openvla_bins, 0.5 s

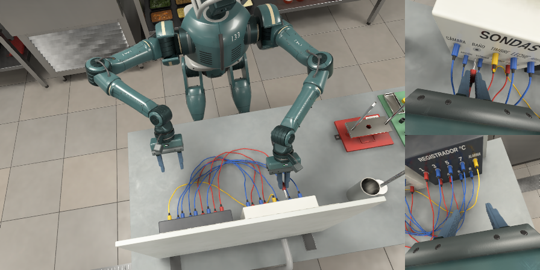R -112 117 1031, 13 87 47, -99 16 -1, 59. L 299 183 1032, 15 86 48, -99 17 0, 12. Base. Camera 1125, -7 -45 -89

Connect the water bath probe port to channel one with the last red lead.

128 128 128 128 128 128 138 130 138 121 128 129 130 1 128 128 128
